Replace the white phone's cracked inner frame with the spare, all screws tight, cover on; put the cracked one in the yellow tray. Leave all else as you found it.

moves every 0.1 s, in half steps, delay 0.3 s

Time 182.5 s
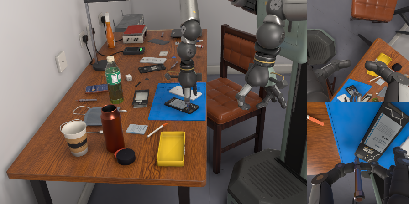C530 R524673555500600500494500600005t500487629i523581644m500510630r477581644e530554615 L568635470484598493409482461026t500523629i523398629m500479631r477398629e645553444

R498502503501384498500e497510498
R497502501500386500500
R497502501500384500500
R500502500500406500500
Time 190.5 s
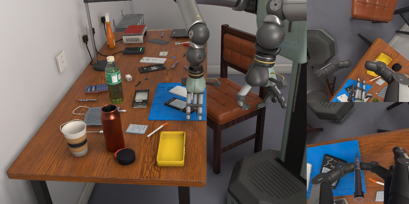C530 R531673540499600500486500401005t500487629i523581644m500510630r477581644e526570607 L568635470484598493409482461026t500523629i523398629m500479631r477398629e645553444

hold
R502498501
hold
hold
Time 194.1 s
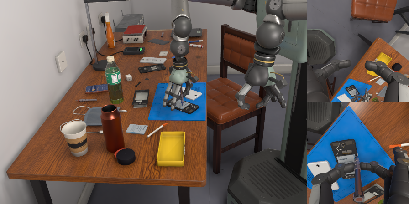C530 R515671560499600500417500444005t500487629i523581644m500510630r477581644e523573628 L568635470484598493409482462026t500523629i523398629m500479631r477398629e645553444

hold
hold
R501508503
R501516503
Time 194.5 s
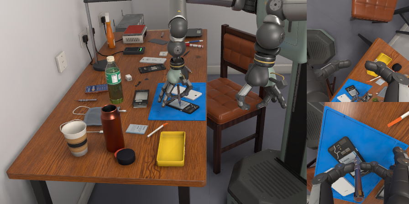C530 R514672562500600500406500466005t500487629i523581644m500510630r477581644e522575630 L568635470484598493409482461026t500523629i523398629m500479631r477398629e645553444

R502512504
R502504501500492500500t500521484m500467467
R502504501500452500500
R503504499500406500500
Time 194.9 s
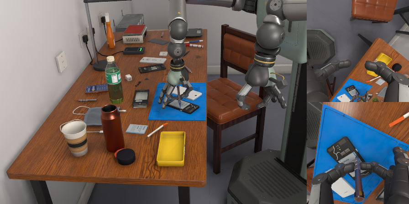C530 R514674562500600501406500466005t500487629i523581644m500510630r477581644e522576630 L568635470484598493409482461026t500523629i523398629m500479631r477398629e645553444

R503504499500384500500e504478489
R503504499500380500500
R504504500500380500500
R504504500500380500500e505480487
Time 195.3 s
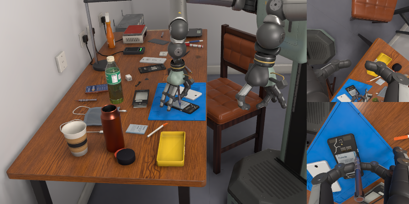C530 R514674562499600500439500420005t500487629i523581644m500510630r477581644e523573629 L568635470484598493409482461026t500523629i523398629m500479631r477398629e645553444

R504504500500380500500
R505504503500380500500e507474488
R505504503500380500500
R505504503498380499500
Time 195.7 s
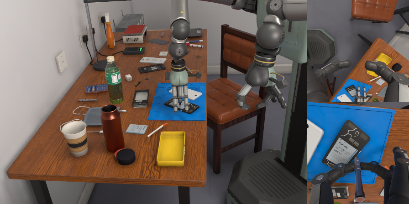C530 R515674561499600500524500403005t500487629i523581644m500510630r477581644e524568627 L568635470484598493409482461026t500523629i523398629m500479631r477398629e645553444

R504504505498380499500e509476489
R504504505500380500500
R504504505500382500500
R503504507500384500500e503496495
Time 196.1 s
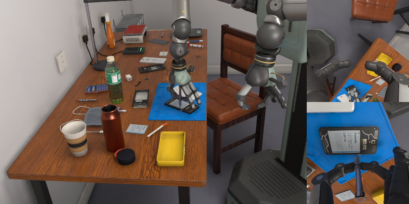C530 R516674561499600499590500457005t500487629i523581644m500510630r477581644e526562625 L568635470484598493409483461026t500523629i523398629m500479631r477398629e645553444

R503504507500384500500
R502504508500386500500e499502497
R501504505500386500500
R500504504501386498500e497508498
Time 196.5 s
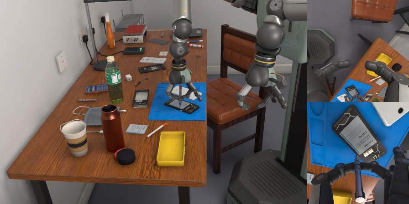C530 R516674562500600499586501551005t500487629i523581644m500510630r477581644e527558624 L568635470484598493409482461026t500523629i523398629m500479631r477398629e645553444

R500504504501384498500
R499504506498386499500e498506499
R500504504500386500500e497508498
R500504504500384500500e496512500
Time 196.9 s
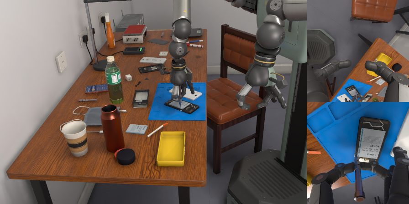C530 R516674563501600500529500596005t500487629i523581644m500510630r477581644e527558623 L568635470484598493409482461026t500523629i523398629m500479631r477398629e645553444

R499504502500384500500e495514501
R499504502500382500500
R499504502500380500500
R499504502501380498500
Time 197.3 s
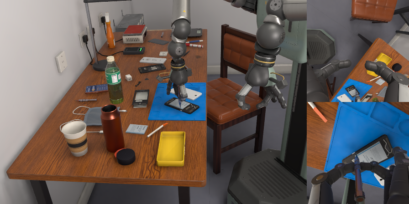C530 R515674563500600500447500585005t500487629i523581644m500510630r477581644e527559624 L568635470484598493409483461026t500523629i523398629m500479631r477398629e645553444

R499504502500408500500
R499504502500454500500
R501504503
R501504503500498500500
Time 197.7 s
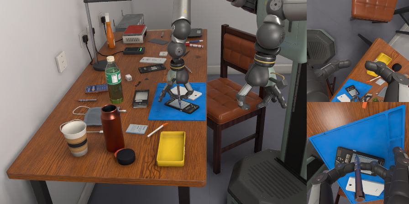C530 R515674562500600501402500520005t500487629i523581644m500510630r477581644e529555621 L568635470484598493409482461026t500523629i523398629m500479631r477398629e645553444

hold
R502498504
R501490503
R502486501500526500500e491516515
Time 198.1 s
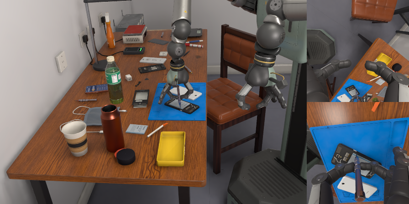C530 R514674562500600501401500514005t500487629i523581644m500510630r477581644e529555620 L568635470484598493409482461026t500523629i523398629m500479631r477398629e645553444

R503490502500574500500e478544529
R504498505500606500500e475558534
R502500504500616500500
R503498502500620500500
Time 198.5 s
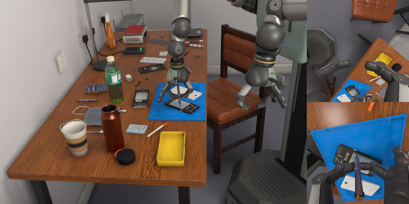C530 R515672563500600501412500548005t500487629i523581644m500510631r477581644e527559624 L568635470484598493409482461026t500523629i523398629m500479631r477398629e645553444

R506498501500618500500
R506498501500618500500
R504500500500618500500e496516502
R503500499502618501500
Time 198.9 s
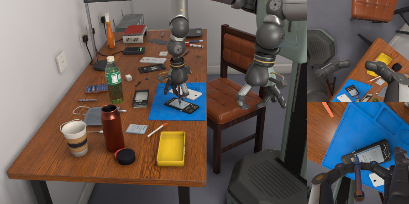C530 R515672563501600500472500596005t500487629i523581644m500510631r477581644e524567629 L568635470484598493409483461026t500523629i523398629m500479631r477398629e645553444

R504498498502620501500e496516500
R504498498500620500500
R504498498500618500500
R502500501500620500500e499504497
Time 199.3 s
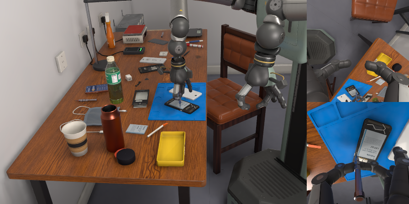C530 R516672562500600499565500576005t500487629i523581644m500510631r477581644e523571630 L568635470484598493409482461026t500523629i523398629m500479631r477398629e645553444

R501500498500618500500
R499498497500618500500e500504493
R500500500500620500500e500504493
R498496499500618500500e502490492
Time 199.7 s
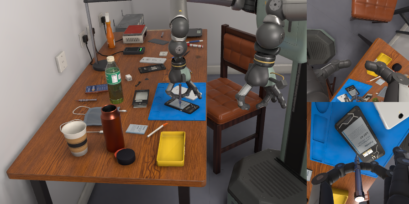C530 R516672562500600499600500508005t500487629i523581644m500510631r477581644e523573631 L568635470484598493409482461026t500523629i523398629m500479631r477398629e645553444

R500498500500618500500
R497498501500620500500e501500491
R498500503500620500500e502494489
R496498502500620500500
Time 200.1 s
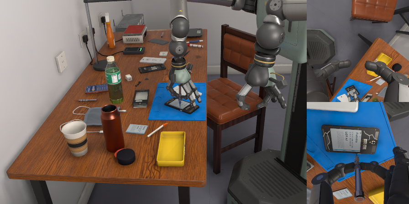C530 R515672561499600499561500420005t500487629i523581644m500510631r477581644e523573630 L568635470484598493409482461026t500523629i523398629m500479631r477398629e645553444

R499498502500618500500e500498496
R500498504500618500500
R500498504500618500500e501494494
R499500506500620500500
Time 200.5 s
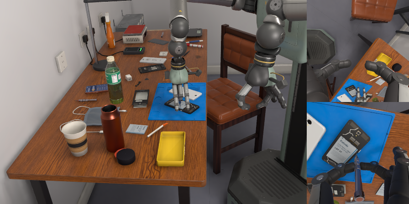C530 R515672561499600500476500403005t500487629i523581644m500510631r477581644e523573629 L568635470484598493409483461026t500523629i523398629m500479631r477398629e645553444

R500498504502618501500e497510501
R501498505500592500500
R501498503500544500500
hold
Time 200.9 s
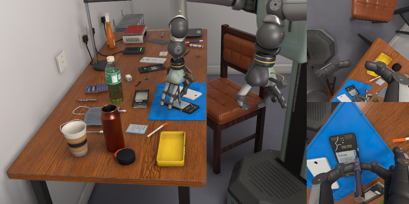C530 R514672562500600501410500456005t500487629i523581644m500510631r477581644e523574629 L568635470484598493409482461026t500523629i523398629m500479631r477398629e645553444

hold
hold
R502508501
R502516501
hold
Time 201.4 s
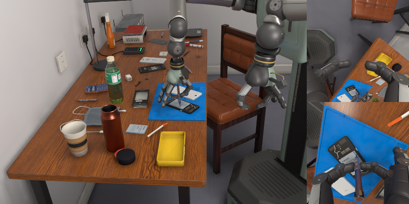C530 R514672562500600501406500466005t500487629i523581644m500510631r477581644e522575630 L568635470484598493409483461026t500523629i523398629m500479631r477398629e645553444

R501502503499492502500
R502504501499452502500
R503502499500406500500e504482489
R503502499500384500500
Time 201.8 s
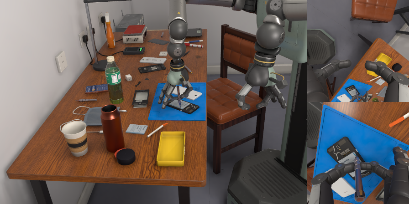C530 R514674562499600501407500464005t500487629i523581644m500510630r477581644e522575629 L568635470484598493409482461026t500523629i523398629m500479631r477398629e645553444

R503502499500380500500e505478487
R503502499500380500500
R504504500500380500500e505478491
R504502500500382500500
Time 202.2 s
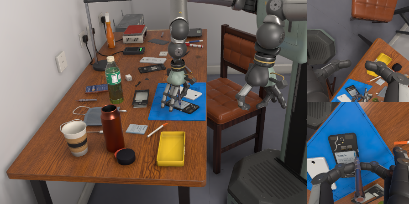C530 R515674561499600500449500414005t500487629i523581644m500510630r477581644e523571628 L568635470484598493409483461026t500523629i523398629m500479631r477398629e645553444

R506502501500380500500e507476488
R505502503498380499500
R505502503498378499500e509476489
R504502505500382500500
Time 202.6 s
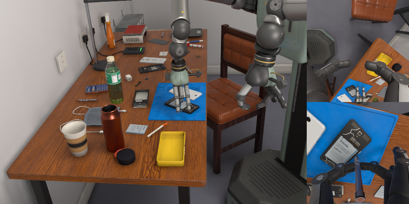C530 R515674561498600500534500406005t500487629i523581644m500510630r477581644e525566626 L568635470484598493409482461026t500523629i523398629m500479631r477398629e645553444

R504502505500380500500
R504502505500382500500e509478485
R503502507498384499500e504490493
R503502507498384499500
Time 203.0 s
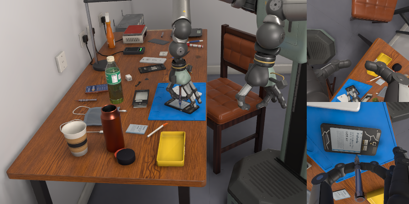C530 R516674561499600499595500468005t500487629i523581644m500510630r477581644e527560624 L568635470484598493409482461026t500523629i523398629m500479631r477398629e645553444

R501504505500386500500e497506501
R501504505500386500500
R499502506500386500500e498506499
R500502504500384500500
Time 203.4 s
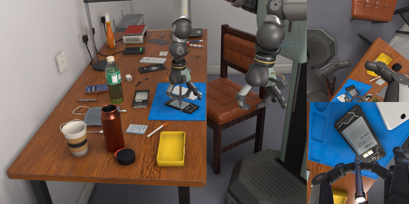C530 R516674562500600499580501560005t500487629i523581644m500510630r477581644e527558624 L568635470484598493409482461026t500523629i523398629m500479631r477398629e645553444

R500504504500384500500e497508498
R498504503500384500500e493518500
R497502505501386498500
R498502503501386498500e498508496
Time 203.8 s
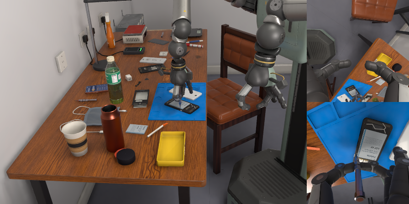C530 R516674563500600500519500598005t500487629i523581644m500510630r477581644e528558623 L568635470484598493409483461026t500523629i523398629m500479631r477398629e645553444

R499504502500386500500e496512500
R497504501498384499500e496512500
R499502502500382500500
R500502500500402500500
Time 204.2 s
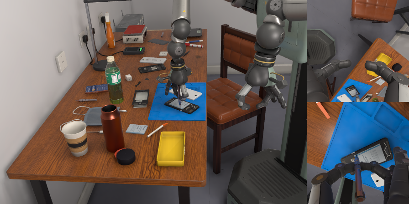C530 R515674563501600501439500579005t500487629i523581644m500510630r477581644e527559624 L568635470484598493409483461026t500523629i523398629m500479631r477398629e645553444

R500504500500448500500
hold
R501502503500498500500
hold
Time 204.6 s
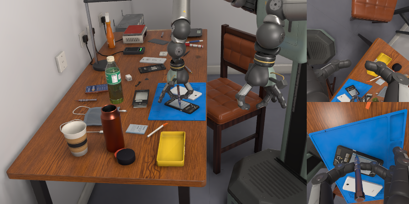C530 R514674562500600501401500516005t500487629i523581644m500510630r477581644e528557622 L568635470484598493409482461026t500523629i523398629m500479631r477398629e645553444

R501500503
R501490503
R502486504500522500500
R503490502500568500500e487526518
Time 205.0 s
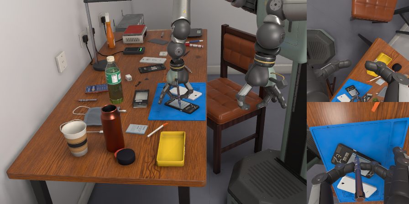C530 R514674562500600501401500514005t500487629i523581644m500510630r477581644e528557622 L568635470484598493409482461026t500523629i523398629m500479631r477398629e645553444

R505496503500606500500e480546525
R504500505500618500500
R504500505500618500500
R504498500500618500500
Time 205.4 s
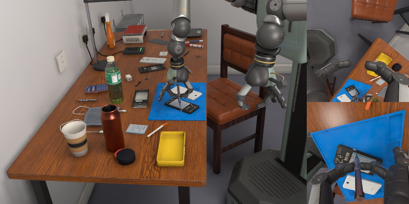C530 R515672563500600501411500546005t500487629i523581644m500510631r477581644e526562626 L568635470484598493409482461026t500523629i523398629m500479631r477398629e645553444

R507498500500618500500
R504498500502620501500
R504498500502618501500e497512501
R503500499500618500500
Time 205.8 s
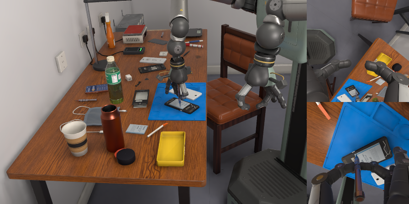C530 R515672563501600500480500598005t500487629i523581644m500510631r477581644e524569630 L568635470484598493409482461026t500523629i523398629m500479631r477398629e645553444

R504498498500618500500e496516502
R504498498500620500500
R502500497500618500500e497516498
R501500498500618500500e499508495
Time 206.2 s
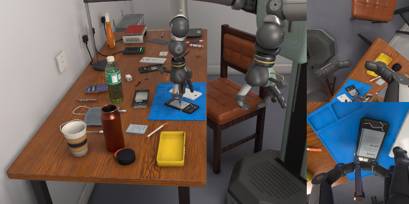C530 R516672562501600499564500577005t500487629i523581644m500510631r477581644e523572631 L568635470484598493409483461026t500523629i523398629m500479631r477398629e645553444

R501498498500618500500e502494489
R501498498500618500500
R498498499500620500500e502494489
R497500501500618500500e502494489
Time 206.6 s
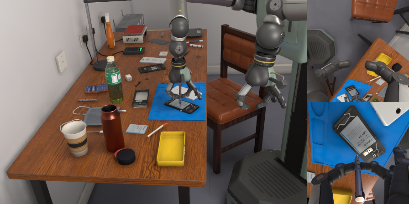C530 R516672562500600498600500499005t500487629i523581644m500510631r477581644e523573631 L568635470484598493409483461026t500523629i523398629m500479631r477398629e645553444

R498496499500620500500
R499498502500620500500e501498491
R495500504500618500500
R496498502500618500500e502494489
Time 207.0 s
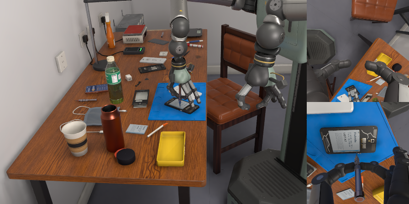C530 R515672561499600499552500415005t500487629i523581644m500510631r477581644e523574630 L568635470484598493409483461026t500523629i523398629m500479631r477398629e645553444

R498500503500618500500
R498496503500620500500m500467468e501496494
R500498507500618500500e502492497
R500498507500618500500
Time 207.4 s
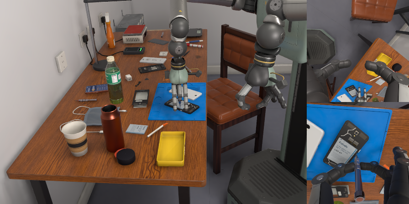C530 R514672561499600500478500403005t500487629i523581644m500510631r477581644e523573629 L568635470484598493409482461026t500523629i523398629m500479631r477398629e645553444

R500498504500594500500
R501500503500550500500
hold
R502498501500502500500
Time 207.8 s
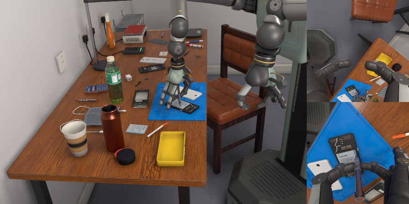C530 R514672562499600501411500454005t500487629i523581644m500510631r477581644e523574630 L568635470484598493409482461026t500523629i523398629m500479631r477398629e645553444

hold
hold
R502508504
R502516504
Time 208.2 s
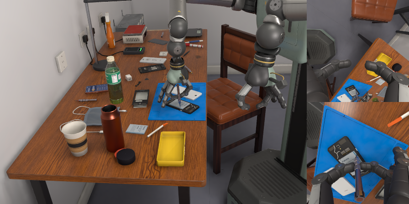C530 R514672562500600501406500466005t500487629i523581644m500510631r477581644e522575630 L568635470484598493409482461026t500523629i523398629m500479631r477398629e645553444

hold
R502502501502492501500
R500504500502450501500e502490489
R501504498500406500500
